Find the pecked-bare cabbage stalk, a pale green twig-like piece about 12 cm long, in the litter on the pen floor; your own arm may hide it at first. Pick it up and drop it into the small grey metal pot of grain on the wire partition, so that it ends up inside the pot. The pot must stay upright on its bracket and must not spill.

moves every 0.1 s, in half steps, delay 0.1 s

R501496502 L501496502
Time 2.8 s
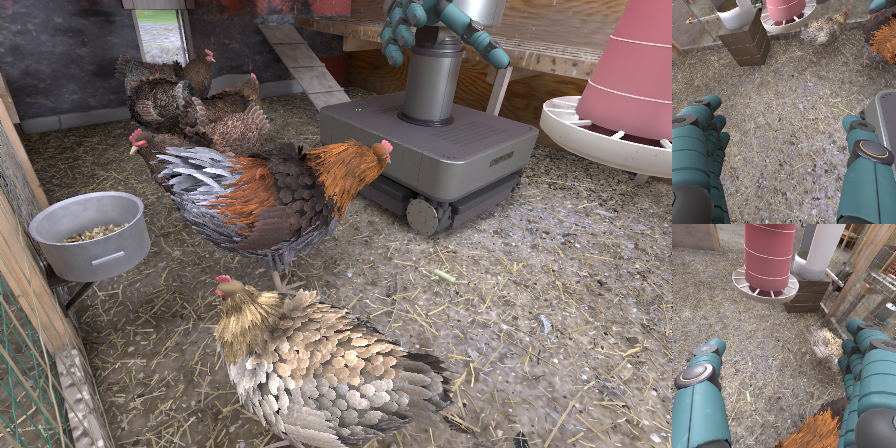C533 R557520439530545416411482458202t500381732i537616735m500616735r463616735e456404484 L693517473460561432427524564202t500620732i537383734m500383734r463383734e734355556

R501502502 L501502502
R501512502e502518499 L501512502e499520498
R501522502e502528499 L499524503e500530500
R501522502e499528498 L499524503e500530500
hold
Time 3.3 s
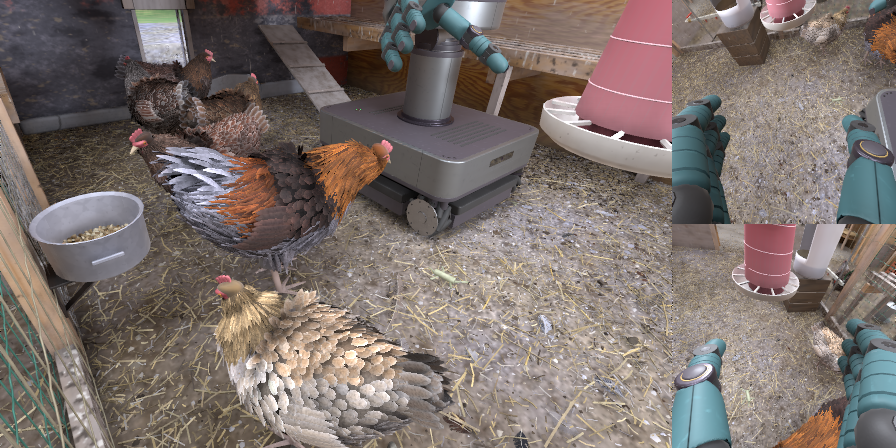C533 R557523439530545416411482458202t500381732i537616735m500616735r463616735e456407484 L693520473460562432427524564202t500620732i537383734m500383734r463383734e734358556

hold
hold
hold
hold
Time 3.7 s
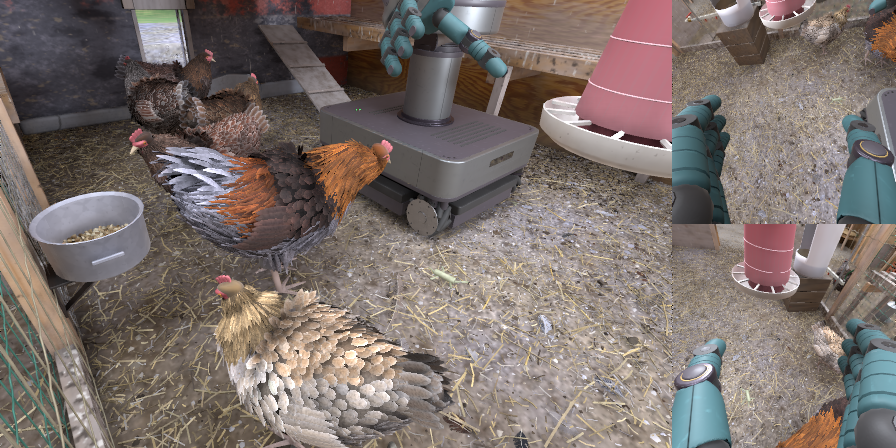C533 R557525439531545416411482458202t500381732i537616735m500616735r463616735e456408484 L693522473460562432427524564202t500620732i537383734m500383734r463383734e734359556

hold
Ri500504499r500504499
Ri500517493r500517493
Ri500528487r500528487
Ri500537478r500537478
hold
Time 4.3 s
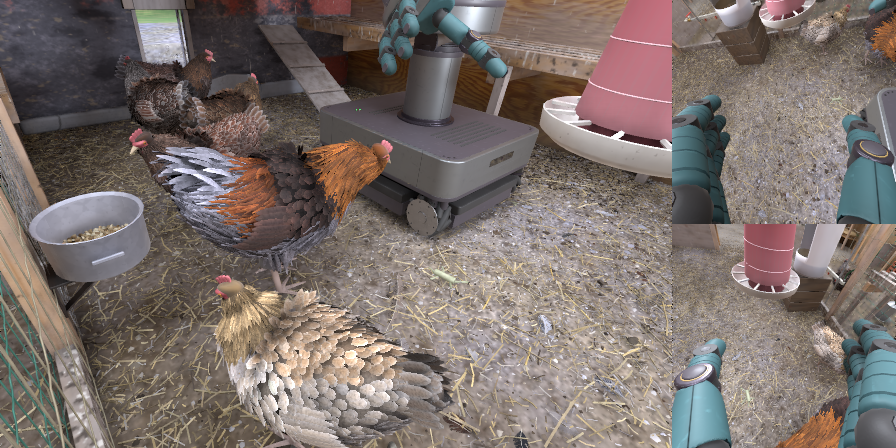C533 R557525439531545416411482458202t500381732i537631729m500616735r463631729e456408484 L693522473460562432427524564202t500620732i537383734m500383734r463383734e734359556

Ri500520485r500520485
Ri500511491r500511491
hold
Rt500501500
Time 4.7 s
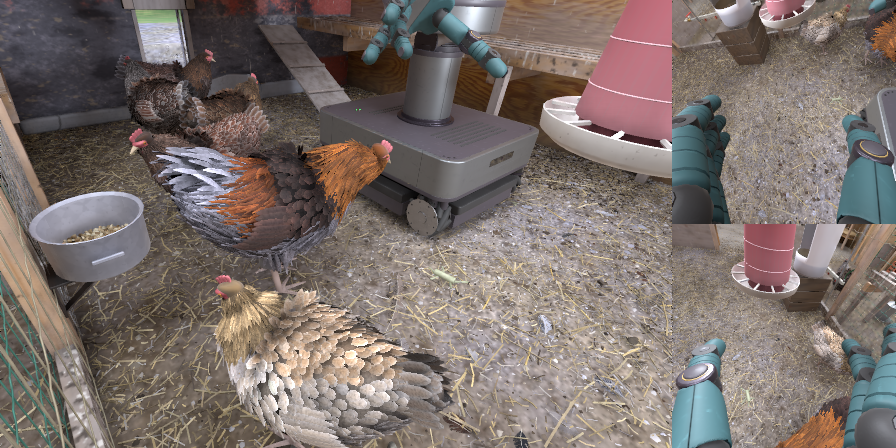C533 R557525439530545416411482458202t500380732i537662709m500616735r463662709e456408484 L693522473460562432427524564202t500620732i537383734m500383734r463383734e734359556

R503504501499498503500t500506500m500494500
R507514502500494506500t500512500m500489500
R511530503499490511500t500511500m500489500
R515540502500486515500t500510499m500489499
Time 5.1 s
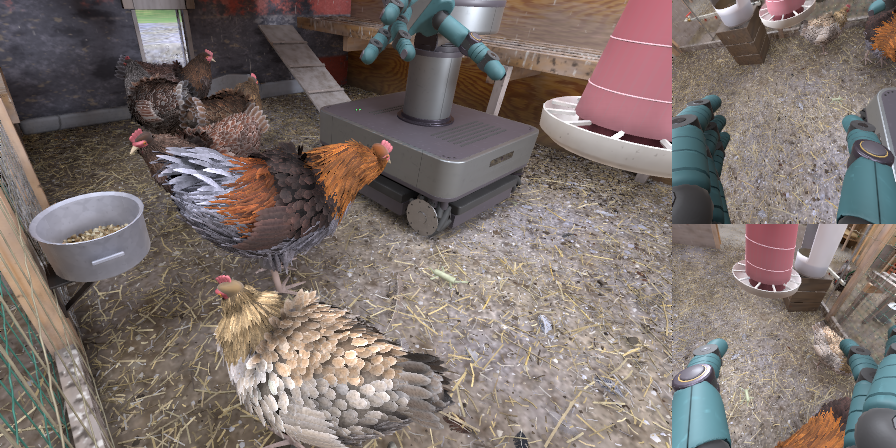C533 R558526439531545417412481457195t500386732i537664707m500610735r463664707e457409483 L693522473460562432427524564202t500620732i537383734m500383734r463383734e734359556

R522558504501482516500t500507500m500489500
R526570502502478520500t500506500m500489500
R530586503505476522500t500506500m500488500
R532596501507472523500t500507500m500489500
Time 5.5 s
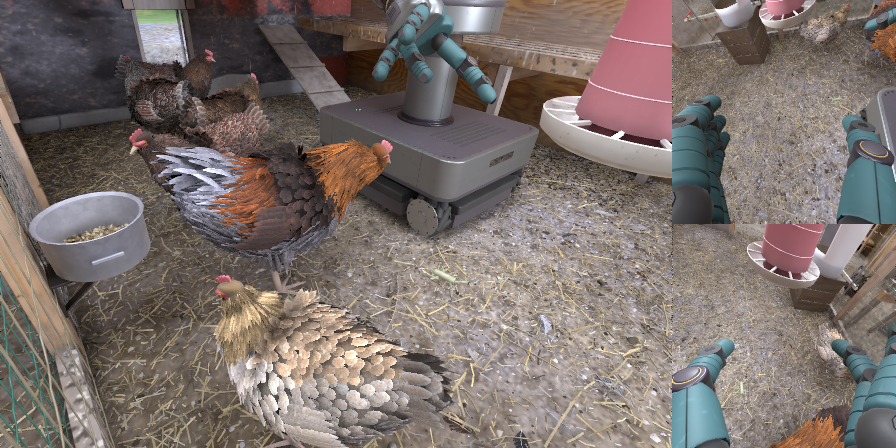C533 R562538439536549420421471447171t500397732i537664707m500596735r463664707e463414478 L693522473460562432427524564202t500620732i537383734m500383734r463383734e734359556

R532604501509470522500t500508500m500489500
R530606501510468520500t500508500m500488500
R528604502512468519500t500508499m500488500
R527604500514468519500t500508499m500488500
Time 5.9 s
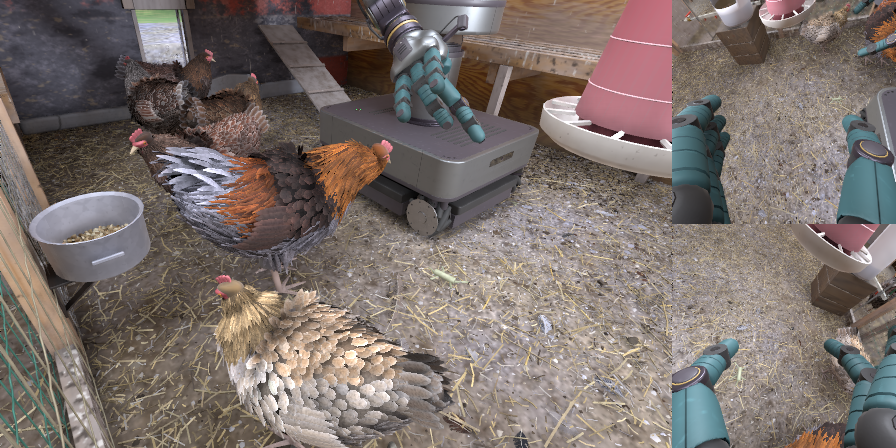C533 R568559439544556430438462431149t500405733i537664707m500583735r463664707e474421468 L693522473460562432427524564202t500620732i537383734m500383734r463383734e734359556

R525604499517468520500t500509499m500488500
R525602499517466520500t500509500m500488500
R523596499515466522500t500510500m500488500
R520590498515466522500t500510500m500488500
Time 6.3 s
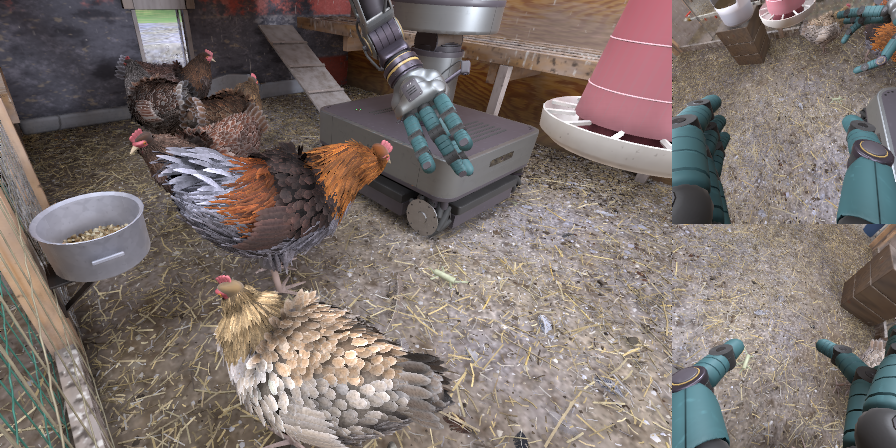C533 R574582440552566446460463416125t500415732i537664707m500568735r463664707e487425459 L693522473460562432427524564202t500620732i537383734m500383734r463383734e734359556

R521584500515468522500t500511500m500488500
R516578499513468523500t500510500m500488500
R515572502512468524500t500510500m500495500
R515568502510468524500t500511500m500496500
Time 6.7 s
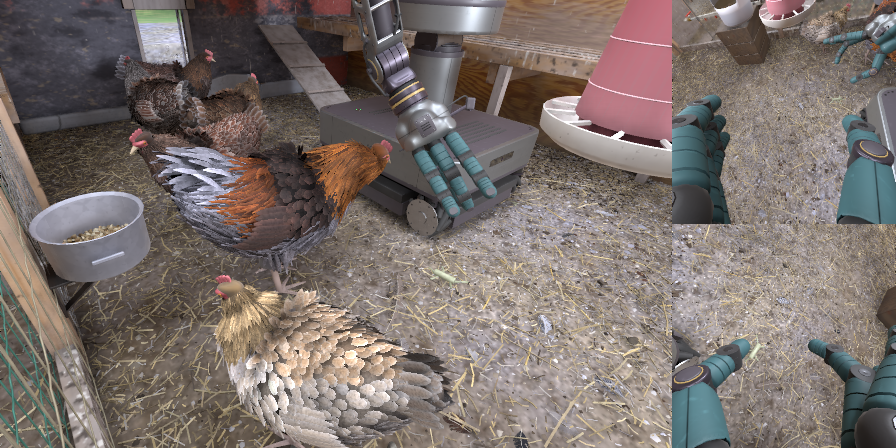C533 R578601440553577464486466407099t500426732i537664707m500554735r463664707e502429452 L693522473460562432427524564202t500620732i537383734m500383734r463383734e734359556

R513564502508468527500t500512500m500498500
R513558502506468527500t500512500
R513552502506468527500t500512500
R511548503504468526500t500502500i500499501m500495499r500499501
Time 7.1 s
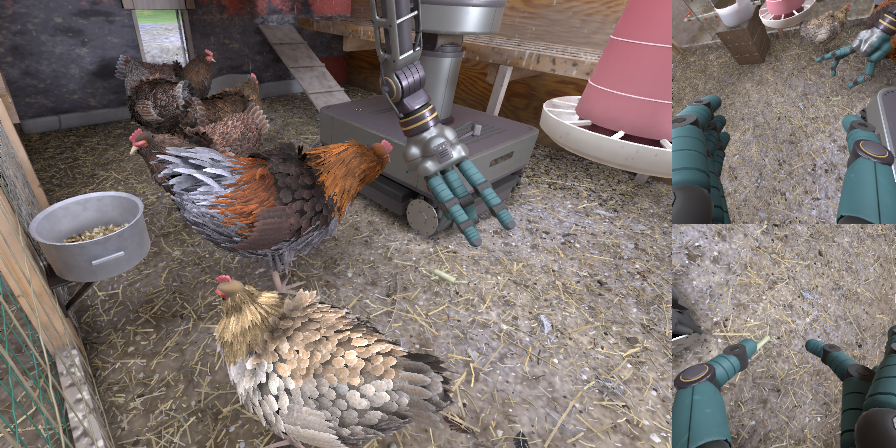C533 R581615441547586481513471405083t500439732i537664707m500550735r463664707e517432447 L693522473460562432427524564202t500620732i537383734m500383734r463383734e734359556

R511544503502468527500t500509498i500493506m500483496r500493506
R510542505500470527500t500504500i500501500m500501500r500501500
R510538505500470527500t500507499i500499501m500495499r500499501
R509538508501470529500t500501501i500504497m500509502r500504497
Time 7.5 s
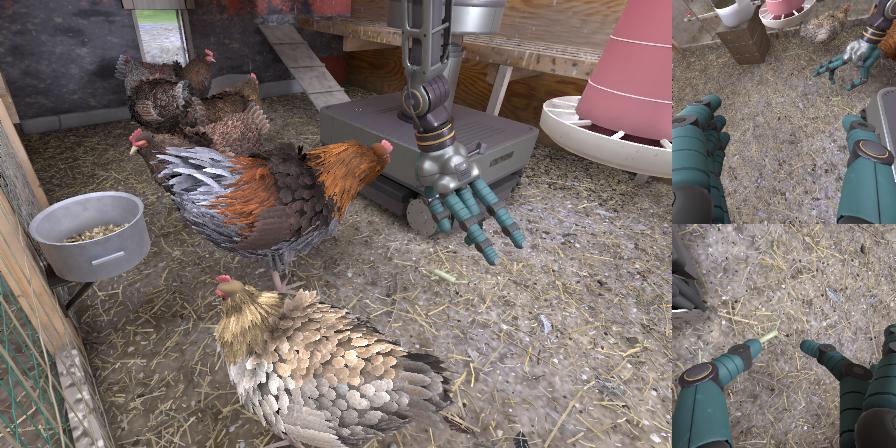C533 R583625442536593492539477411065t500447731i537660710m500540733r463660710e535434443 L693522473460562432427524564202t500620732i537383734m500383734r463383734e734359556

R508536506498470528500
R509534508496470528500m500506501
R506532506496470526500
R506530505495472525500
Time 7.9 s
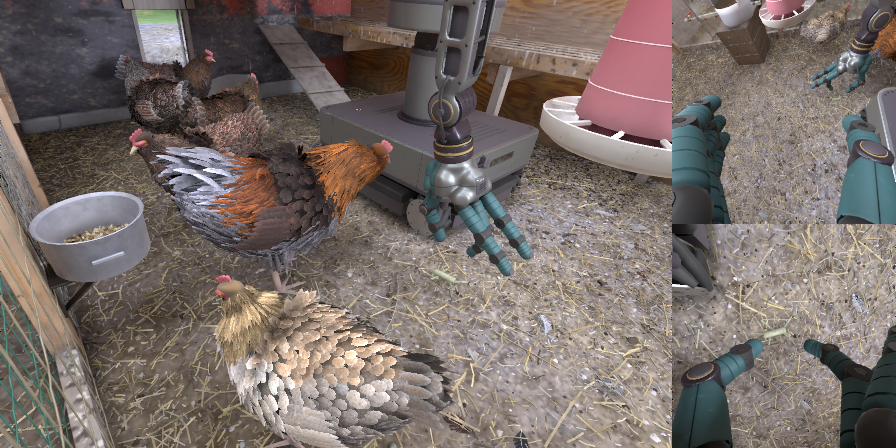C533 R584634443521598498560486421072t500448732i537664707m500548734r463664707e559437443 L693522473460562432427524564202t500620732i537383734m500383734r463383734e734359556

R504532505496476522500
R504534507495482518500
R504534505496488514500
R502530506497492509500
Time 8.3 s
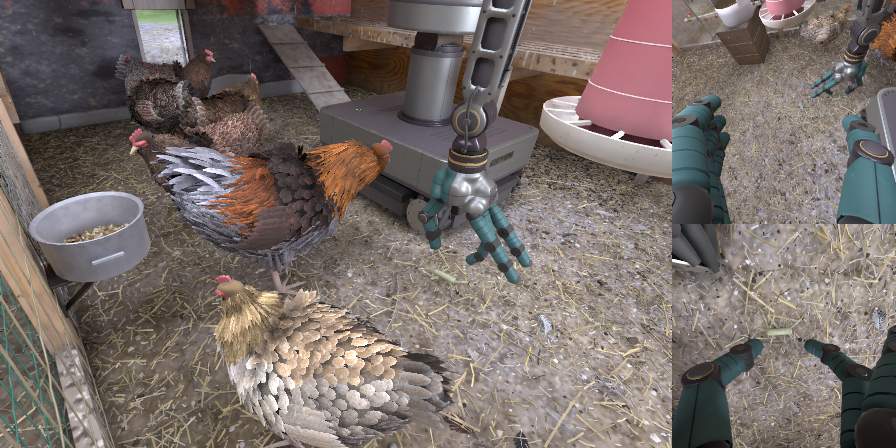C533 R584641444508600499574494433073t500448732i537664707m500549734r463664707e577443449 L693522473460562432427524564202t500620732i537383734m500383734r463383734e734359556

R501520502495496506500
R499508504
hold
hold
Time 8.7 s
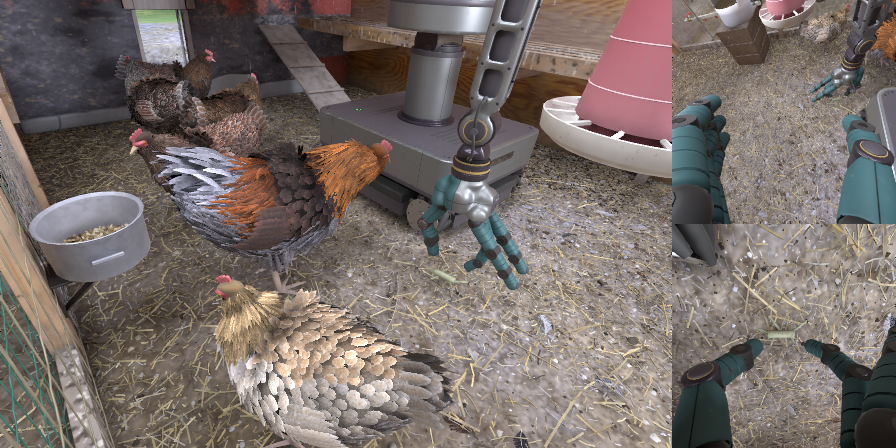C533 R584646445504600498577496436073t500448732i537664707m500549734r463664707e583447454 L693522473460562432427524564202t500620732i537383734m500383734r463383734e734359556

R500498500
R499502498
R494512495500498500500
R492526494
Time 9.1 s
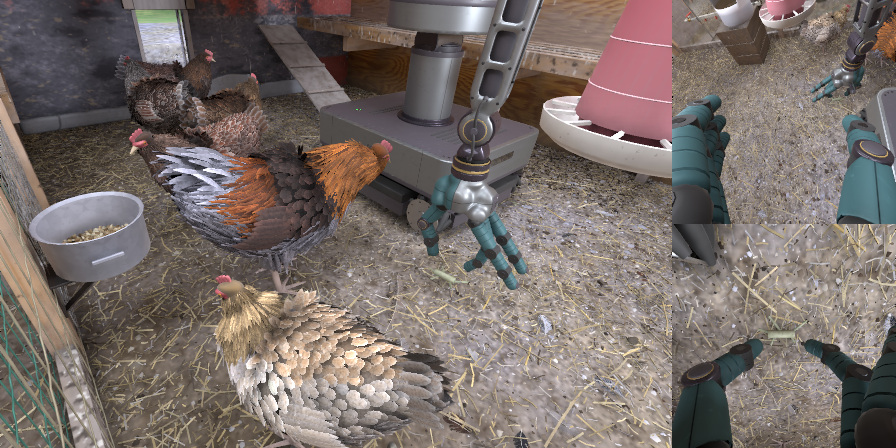C533 R584646444503600497577496436073t500448732i537664707m500549734r463664707e584448455 L693522473460561432427524564202t500620732i537383734m500383734r463383734e734359556

R492542496
R497550497
R497544499
R500530500
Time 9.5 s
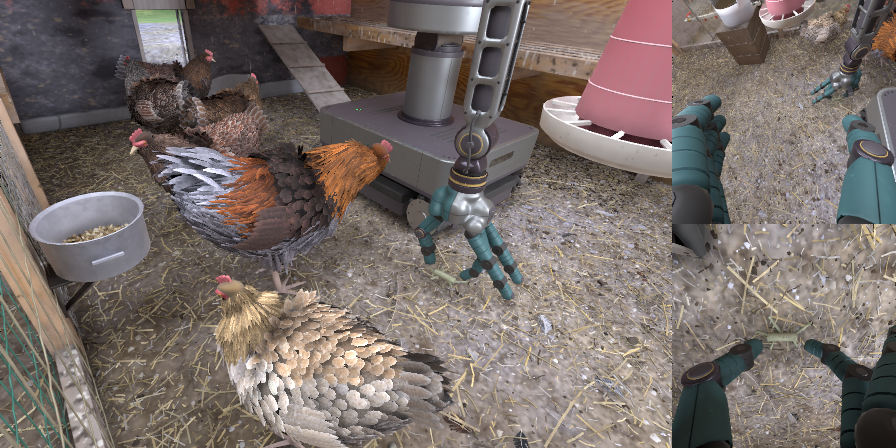C533 R583654444502600499577497437073t500448732i537664707m500549734r463664707e574457459 L693522473460562432427524564202t500620732i537383734m500383734r463383734e734359556

R500516500e472528523
R500508500e471520515
R498504501e468516512
R500500500e469512510
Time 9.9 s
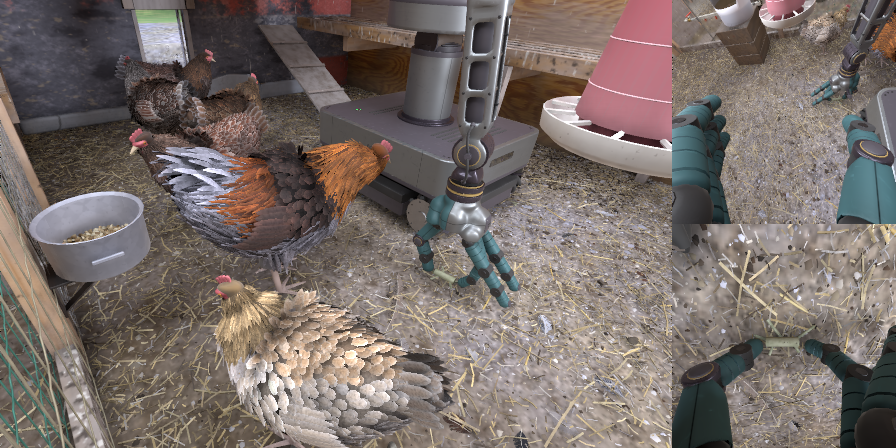C533 R583659443503600498577497437073t500448732i537664707m500549734r463664707e567463464 L693522473460561432427524564202t500620732i537383734m500383734r463383734e734359556

hold
hold
hold
Rt500503500m500497500
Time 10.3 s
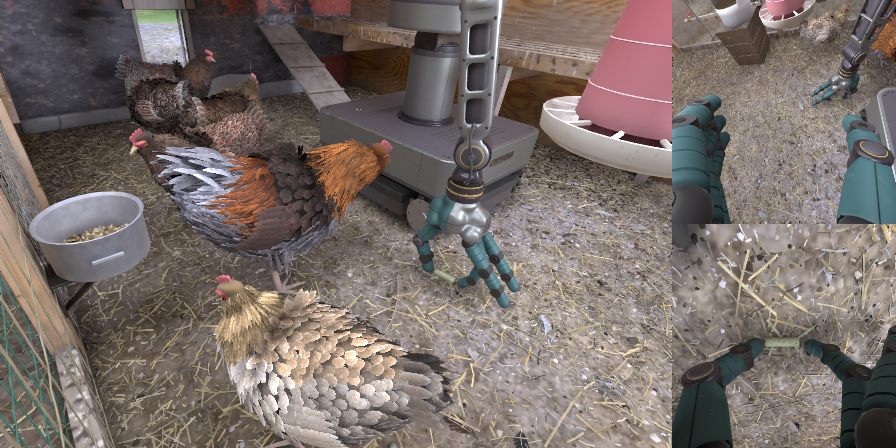C533 R583659443502600498577497436073t500448732i537664707m500549734r463664707e564464464 L693522473460561432427524564202t500620732i537383734m500383734r463383734e734359556

Rt500505500m500495500
hold
Rt500505500m500495500
R502500499t500505500m500495500
Rt500505500
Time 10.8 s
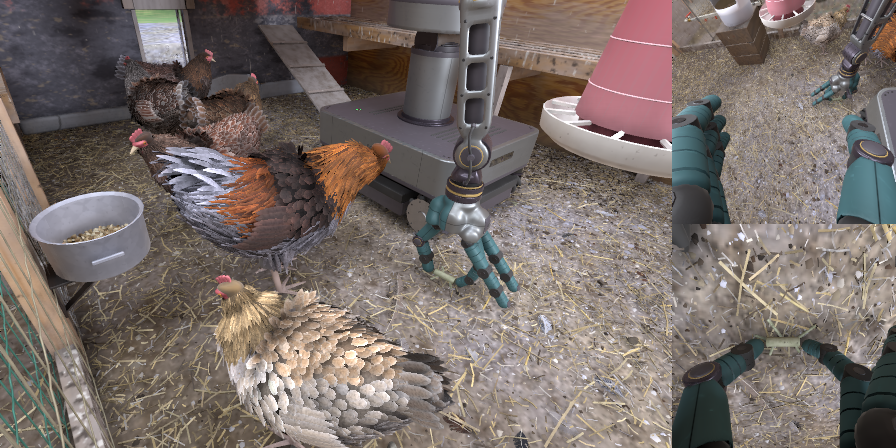C533 R582659443502600498577497436066t500450732i537664707m500544734r463664707e564464464 L693522473460561432427524564202t500620732i537383734m500383734r463383734e734359556

Rt500505500m500496500
Rt500505500m500496500
Rt500506500m500496500
Rm500496500
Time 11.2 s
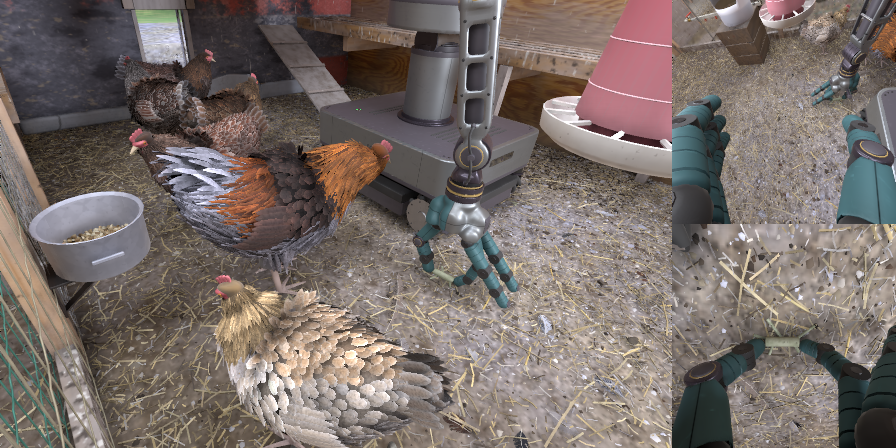C533 R582659443502600498577497436059t500451732i537664707m500539734r463664707e564464464 L693522473460561432427524564202t500620732i537383734m500383734r463383734e734359556

Rt500501499m500500501
Rt500504499i500498502m500496499r500498502
Rt500505499i500493506m500495499r500493506
Ri500490508r500490508
Ri500490508m500496499r500490508
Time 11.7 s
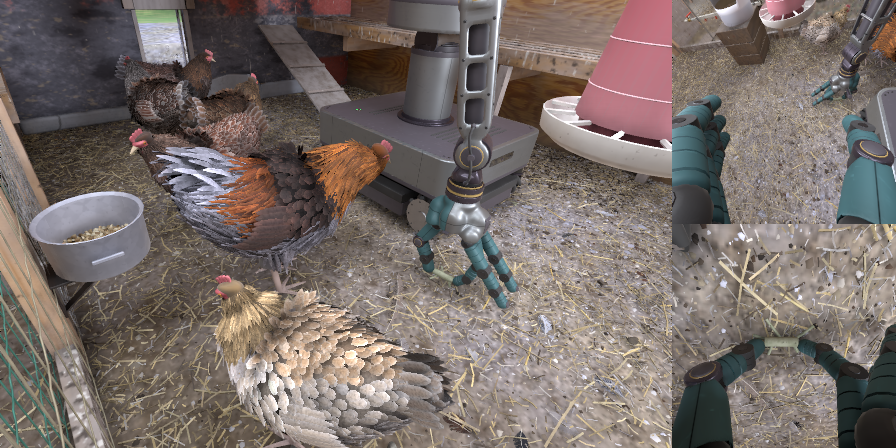C533 R582659443502600498577497436057t500451732i537660710m500537734r463660710e564464464 L693522473460561432427524564202t500620732i537383734m500383734r463383734e734359556

Ri500490507r500490507
Ri500490507r500490507
Ri500490507r500490507
R503496501i500491506r500491506
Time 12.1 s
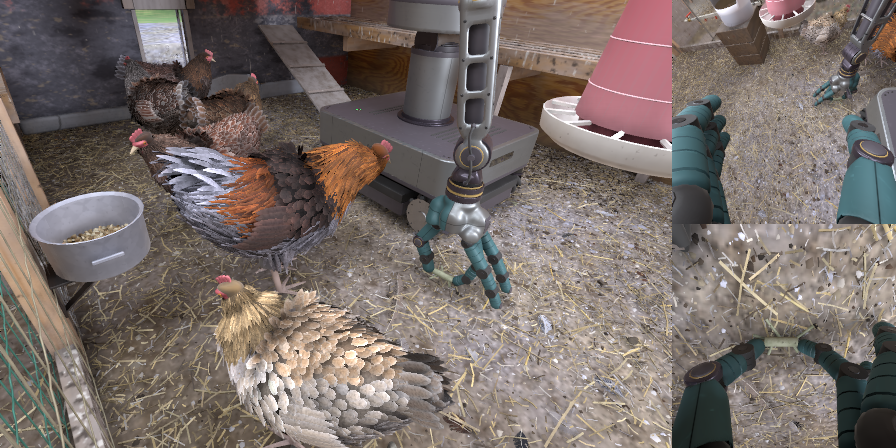C533 R582659443502600498577497436056t500452732i537648719m500536734r463648719e564464464 L693522473460561432427524564202t500620732i537383734m500383734r463383734e734359556

R503490501
R503482501
R501476502i500497501m500496499r500497501
R502468499
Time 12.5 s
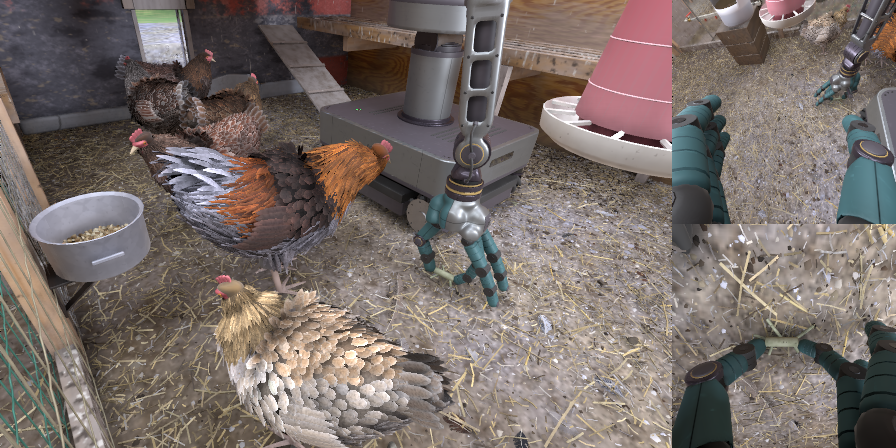C533 R583658443504600497577496436055t500453732i537641724m500537734r463641724e566462463 L693522473460562432427524564202t500620732i537383734m500383734r463383734e734359556

R501462504
R499458504
R500458506
R499468504
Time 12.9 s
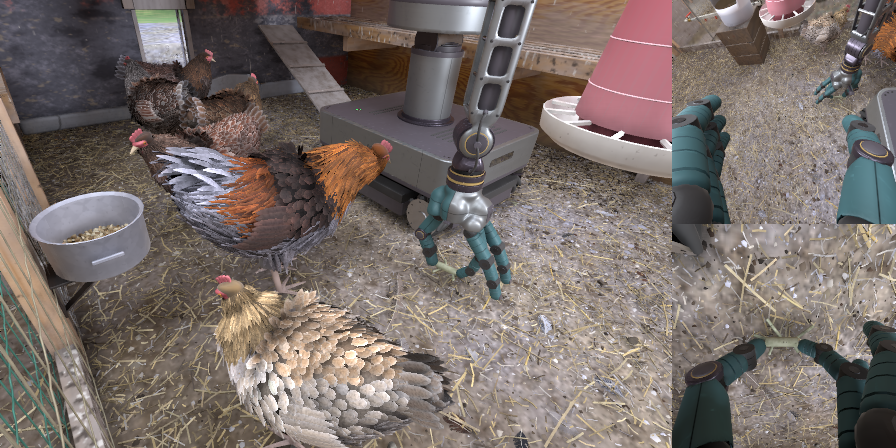C533 R583651443504600497577494436055t500453732i537638725m500537734r463638725e580455459 L693522473460561432427524564202t500620732i537383734m500383734r463383734e734359556

R500482506
hold
hold
hold
